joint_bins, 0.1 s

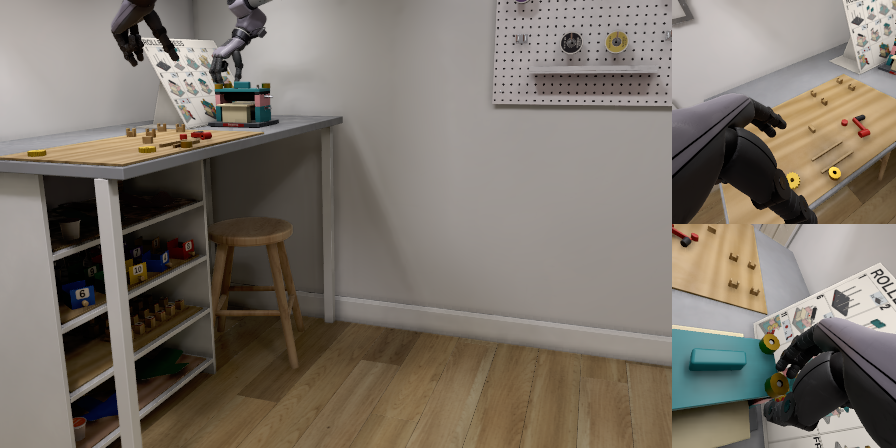R joints 3 42 68 81 -67 -83, 387 -503 936, 1 -1 -100, 56 83 -1, 38, tips 15 21 125, 23 73 125, 5 73 125, -11 40 66, -27 38 59. L joints -55 15 135 38 -46 -7, 159 199 1009, -12 -41 -91, -98 22 3, 96, tips 15 10 124, 26 -104 125, 5 -104 126, -11 -40 66, -27 -38 59. Torso joints 774. Base. Camera -689 1386 998, 34 -91 -24, -94 -35 -1

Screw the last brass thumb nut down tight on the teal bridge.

148 121 103 111 105 90 76 128 130 128 128 126 128 128 126 128 128 128 128 128 128 128 128 128 128 128 128 128 255 128 128 128 128 128 128 128 128 128 128 128 128 128 128 128 128 128 128 128
